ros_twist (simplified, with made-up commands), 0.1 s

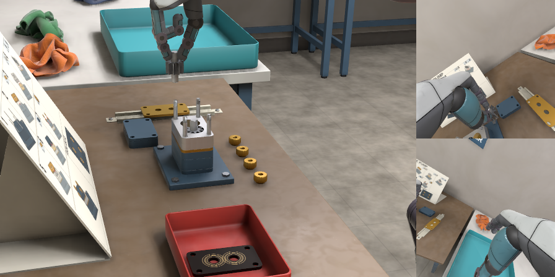R 545 -429 444, 0 0 -100, 100 0 0, 119, tips 21 -14 152, 30 130 154, 6 130 155. L 728 43 196, 4 0 -100, -100 -9 -4, 0, tips 21 -42 153, 24 -70 155, 9 -56 78. Camera 837 1342 585, -12 -91 -40, -99 13 1

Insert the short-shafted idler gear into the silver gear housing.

right_twist: {linear: {x: 0.000, y: 0.001, z: 0.000}, angular: {x: 0.00, y: 0.00, z: 0.00}}
right_gripper: {position: 0.119}
right_thumb: {thumb_x: 0.000, thumb_y: 0.000, thumb_z: 0.000}
right_index: {index_x: 0.000, index_y: 0.000, index_z: 0.000}
right_middle: {middle_x: 0.000, middle_y: 0.000, middle_z: 0.000}
left_twist: {linear: {x: -0.034, y: 0.188, z: 0.012}, angular: {x: -0.01, y: 0.03, z: 0.04}}
left_gripper: {position: 0.000}
left_thumb: {thumb_x: 0.000, thumb_y: 0.000, thumb_z: 0.000}
left_index: {index_x: 0.000, index_y: 0.000, index_z: 0.000}
left_middle: {middle_x: 0.000, middle_y: 0.000, middle_z: 0.000}
